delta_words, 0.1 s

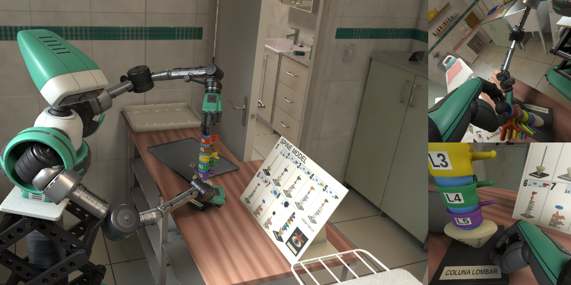R 45 934 1496, -26 81 53, 88 -2 47, 2, tips 21 33 123, 17 58 122, 6 44 73, -10 41 65, -21 39 58. L 17 649 1544, 0 100 0, 3 0 100, 23, tips 17 -28 124, 24 -66 125, 6 -66 125, -10 -43 56, -22 -42 51. Base. Camera 958, 3 41 91, 100 -7 0

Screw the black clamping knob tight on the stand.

R left 2 down 18 near 2 tipnear 1 tipleft 1 open 10t494494501i498507503m500500499r500500499l500500500 L right 2 down 2 near 1 cw 21 close 15t499490497i500503500m500504498r500500500l500500500 B500500500
